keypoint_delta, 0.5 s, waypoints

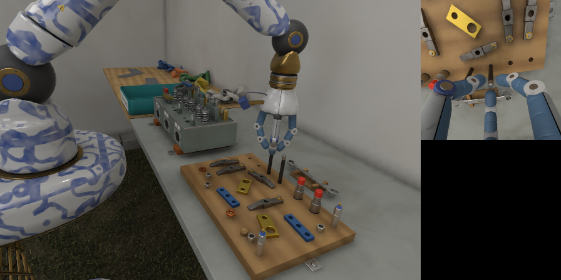R 168 274 587, 0 100 0, 26 0 97, 20, tips 0 -17 146, 16 9 147, -16 9 147. Base. Camera 354, 2 41 91, 100 -4 0

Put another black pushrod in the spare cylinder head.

R500503500502499508498499493t500505500i496497500m505497500 B500500500
